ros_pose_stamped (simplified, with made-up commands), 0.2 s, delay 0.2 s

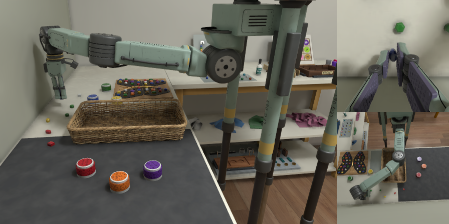R 789 -350 59, 0 0 -100, 9 100 0, 12. Base. Camera 562 775 437, -19 -90 -40, -98 21 0
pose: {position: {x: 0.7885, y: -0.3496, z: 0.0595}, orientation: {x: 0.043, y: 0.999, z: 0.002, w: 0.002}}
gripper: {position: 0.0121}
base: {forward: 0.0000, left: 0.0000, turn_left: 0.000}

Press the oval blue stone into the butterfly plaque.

pose: {position: {x: 0.6981, y: -0.3777, z: 0.0772}, orientation: {x: 0.043, y: 0.999, z: 0.002, w: 0.000}}
gripper: {position: 0.0004}
base: {forward: -0.0001, left: 0.0000, turn_left: 0.000}
